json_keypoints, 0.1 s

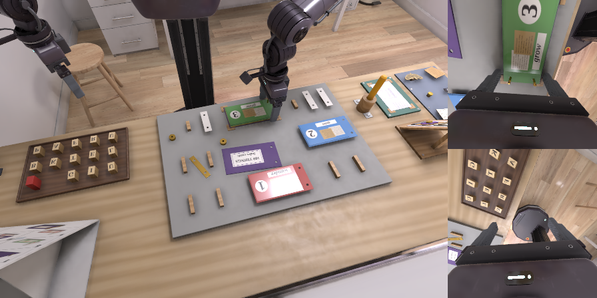R 350 -284 184, 0 0 -100, -76 -65 0, 110. L 330 270 34, 0 0 -100, -98 -21 0, 92. Base. Camera 871 122 629, -54 0 -84, 3 100 -2
{"right": {"points": [350.3, -284.3, 303.6, 399.4, -242.5, 183.3, 300.1, -326.4, 183.8]}, "left": {"points": [329.8, 269.6, 153.8, 274.8, 257.5, 33.9, 384.5, 281.7, 33.7]}, "base": [0.0, 0.0, 0.000]}

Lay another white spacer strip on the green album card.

{"right": {"points": [350.3, -284.2, 303.6, 399.3, -242.3, 183.3, 300.0, -326.2, 183.9]}, "left": {"points": [329.3, 269.5, 160.2, 274.4, 257.5, 40.2, 384.1, 281.7, 40.2]}, "base": [-0.1, 0.1, 0.000]}
